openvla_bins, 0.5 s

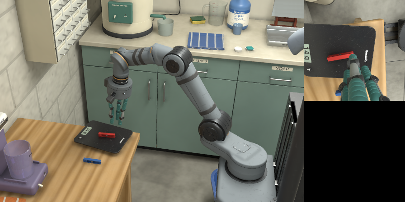R -151 81 1729, -12 82 56, 92 -12 37, 25. Camera 1138, 1 -83 -55

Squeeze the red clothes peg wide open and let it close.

132 102 110 128 129 126 184
